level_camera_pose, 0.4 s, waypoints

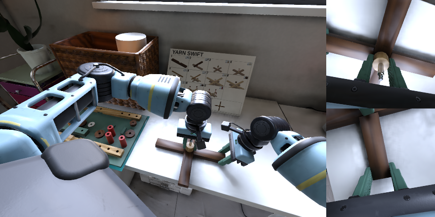R 228 492 273, -34 93 10, 27 0 96, 35. L 106 469 309, 0 100 0, -97 0 22, 30. Base. Head 39 41. Camera 511, 0 66 75, 100 0 0
R557623318466593510527500596035 L527617327500600500403500522030 B500500500 E500500

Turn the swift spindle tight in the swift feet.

R557623318465593509527500596000 L527618327501600499453501588000
